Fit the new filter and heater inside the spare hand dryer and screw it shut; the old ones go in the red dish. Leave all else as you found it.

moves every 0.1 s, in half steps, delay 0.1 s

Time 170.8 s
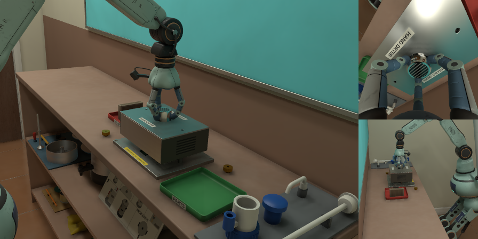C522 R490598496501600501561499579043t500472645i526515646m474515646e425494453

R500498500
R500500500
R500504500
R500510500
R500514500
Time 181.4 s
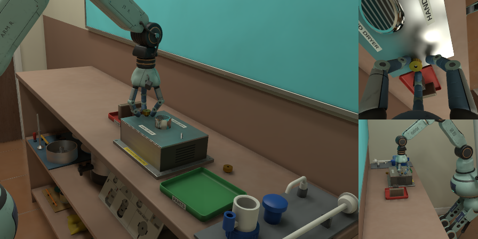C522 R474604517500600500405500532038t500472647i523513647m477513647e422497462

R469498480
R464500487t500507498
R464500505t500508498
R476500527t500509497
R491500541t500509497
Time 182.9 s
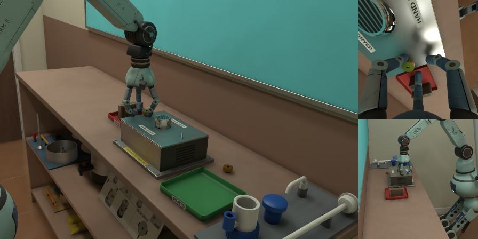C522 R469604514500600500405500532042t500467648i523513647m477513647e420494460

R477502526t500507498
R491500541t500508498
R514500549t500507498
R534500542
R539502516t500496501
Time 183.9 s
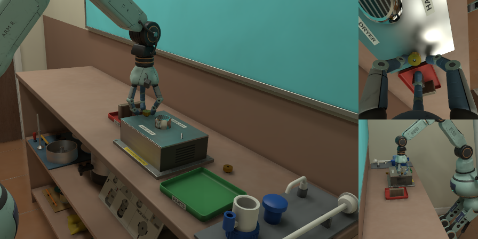C522 R473604518500600500405500532041t500468648i523513647m477513647e422497463

R461500481t500505499
R464502505t500506498
R479502527t500507498
R492500539t500507498
R514498549t500506499
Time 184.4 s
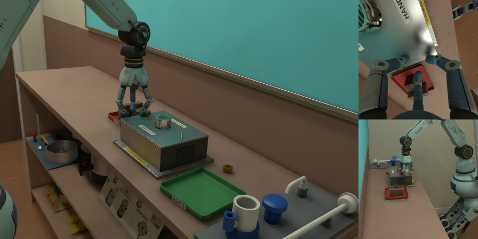C522 R465604516500600499406500533038t500473646i523513647m477513647e418493461

R534500542
R540504515t500496502
R536502492t500494502
R520500474t500492502
R504502462t500492502
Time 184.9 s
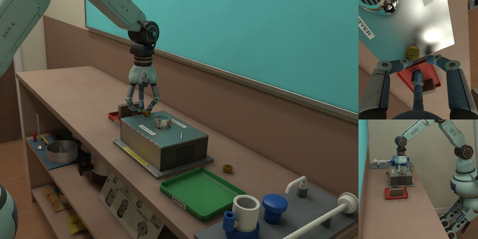C522 R472604522500600500405500532034t500478645i523513647m477513647e422498465

R484502452t500494501
R470502457
R461500481t500505499
R464500505t500507499
R477500526t500507499
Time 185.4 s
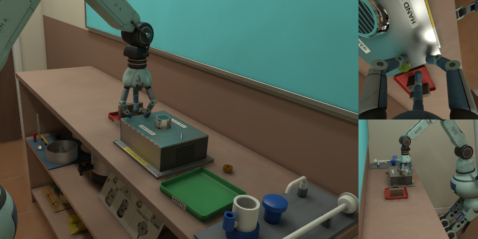C522 R467604514500600500405500532042t500467648i523513647m477513647e419494460

R493500541t500508498
R516500548t500506498
R534500542
R539502516t500496501
R537502491t500494502
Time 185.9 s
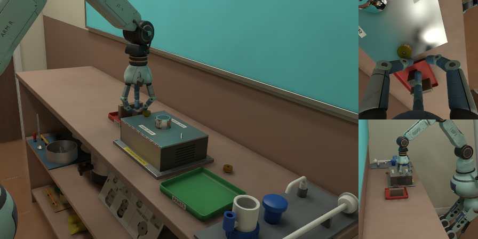C522 R469604523500600500405500532034t500479645i523513647m477513647e420496465

R533500468t500493503
R528502456t500493503
R515502463t500495502
R505498485
R501500499t500501499
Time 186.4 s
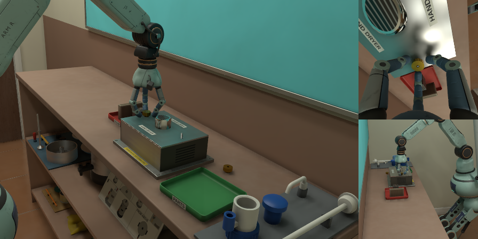C522 R475605516500600500405500532039t500472647i523513647m477513647e423497463

hold
hold
hold
R500500500500458500500
R500500500500416500500t500504500i496498500m505497500
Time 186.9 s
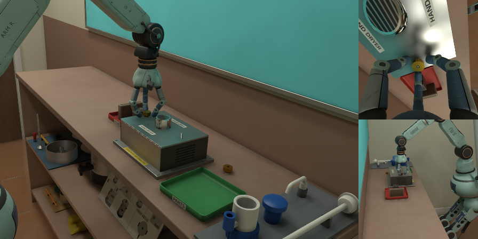C522 R476605516500600500404500529038t500473646i523513647m477513647e423497462

R500500500500400500500
R500500500499406499500t500504500i496497500m505497500
R500500500499442499500t500504500i496497500m505497500
R500500500500488500500t500504500i496497500
R500500500501544501500t500504500i496498500
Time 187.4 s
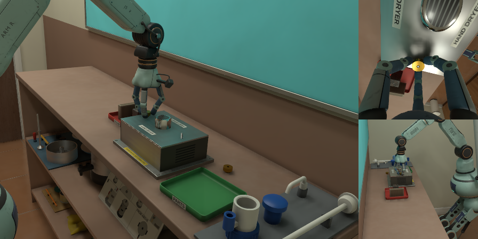C522 R476605516500600500409500459026t500479646i518510647m483510647e423497463

R500500500501592501500t500503499i495498498m505497497
R500500500500614500500t500507496i489495494m511493493
R500500500500618500500t500512494i483491490m517489490
R500500500500618500500t500513493i482491489m518489489
R500498500501618501500i483491490
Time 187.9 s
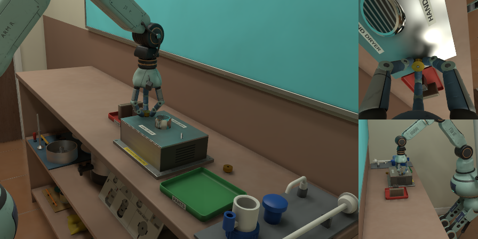C522 R476605516500600500411500545021t500481646i516509646m484509646e423497463

R500498500501618501500
R500498500500620500500
R500498500500618500500
R500498500501618501500
R500498500501618501500
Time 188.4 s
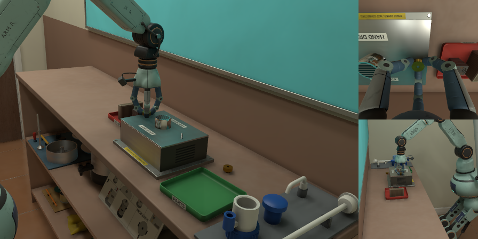C522 R476605517500600500499500600021t500481645i516508646m484509646e423497463

R500498500501620501500
R500498500500618500500
R499498499500618500500
R499498499500620500500
R500498500501618501500
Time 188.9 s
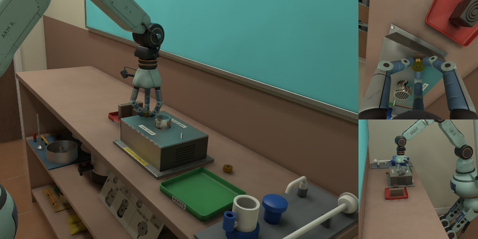C522 R476605516500600500589500545021t500481645i516508646m485510646e423497463

R500498500503618500500i482493490m516487490
R500498500501618499500t500511495i483495491m513487491
R500498500500620500500t500508497i485500494m508486494
R499498501501620501500i484501494m508484493
R500498500501618501500t500510495i482501493m509482492
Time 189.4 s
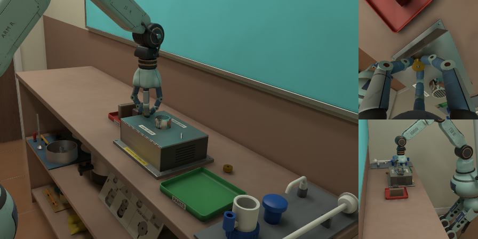C522 R476605516500600500581500441021t500481645i517505645m487513646e423497463

R499500499501618501500t500512494i481501492m510479490
R497500500500620500500t500513494i480503492m510477489
R497500500500612500500m509475490
R493500501500572500500i484501493m506473490
R493498504500526500500
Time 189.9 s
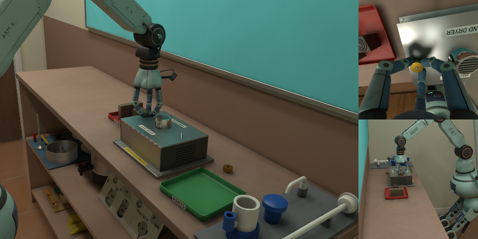C522 R476605516500600500491500400019t500480646i512508644m491516645e423497463

hold
Rt501515492i485498493m506475490
Rt500512495i489497495m507483493
Rt500504498i496499498m503495498
Rt500499500i501501500m499500500
Rt500496500i502502500m496501500
